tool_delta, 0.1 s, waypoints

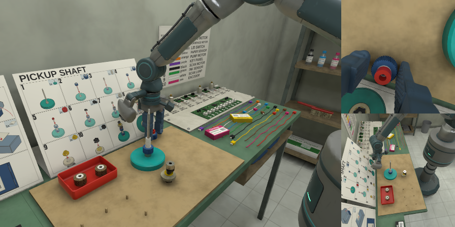R -51 421 722, 0 100 0, -60 0 -80, 39. Base. Camera 1248, 3 41 91, 100 -6 0

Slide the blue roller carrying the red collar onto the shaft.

R500498505500499500500 B501501500
